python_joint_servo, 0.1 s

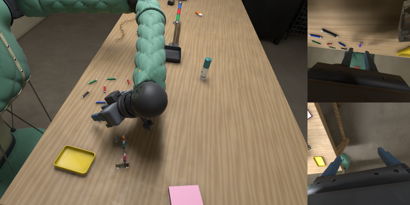R joints 0 109 10 103 111 -95 16, 603 -652 1020, 0 0 -100, 0 -100 0, 110. L joints 98 4 -98 91 -40 106 -117, 546 -180 858, -68 33 -65, -44 -90 0, 35. Torso joints 446. Camera 692 -641 1349, 1 74 -68, 99 7 9
right.servo_j([-0.004, 1.908, 0.182, 1.806, 1.935, -1.651, 0.282])
right.gripper.move(0.110)
left.servo_j([1.707, 0.077, -1.715, 1.596, -0.693, 1.856, -2.039])
left.gripper.move(0.035)
torso.move(0.446)

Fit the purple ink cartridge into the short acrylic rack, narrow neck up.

left.servo_j([1.704, 0.076, -1.716, 1.596, -0.695, 1.855, -2.037])
left.gripper.move(0.024)
